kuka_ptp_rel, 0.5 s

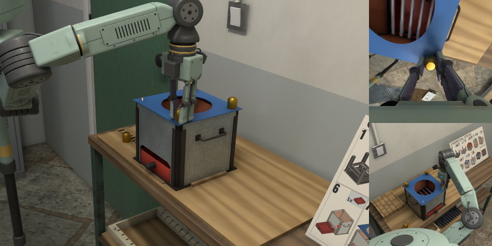R joints 71 119 -77 83 -61 105 -32, 695 -194 218, 0 0 -100, 78 -62 0, 25. Torso joints 604. Base. Camera 691 -1162 600, 1 92 -39, 100 0 4

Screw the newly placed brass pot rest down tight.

PTP_REL {A1 -0.13, A2 -1.04, A3 1.02, A4 -0.04, A5 -0.96, A6 0.74, A7 59.16}
GRIP(0.2)
